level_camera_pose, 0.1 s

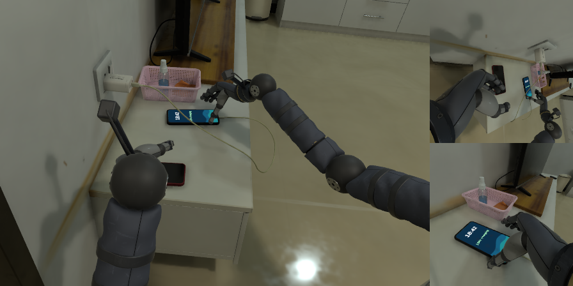R 29 579 906, -54 84 0, -22 -14 96, 96, tips 15 -9 124, 21 103 125, 4 102 125, -13 103 122, -28 100 105. L -72 421 501, 43 27 86, 76 -62 -19, 32, tips 15 -23 124, 21 -70 125, 4 -71 125, -12 -71 122, -27 -73 110. Camera 983, 5 62 78, 100 -9 0
R507645476446584500478486596096t500500500i500500500m500500500r500500500l500500500 L482605375543527586576438481032t500500500i500500500m500500500r500500500l500500500

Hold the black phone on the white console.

R507649476446584500478486596096t500500501i500500501l499502499 L482605375543527586576438481033
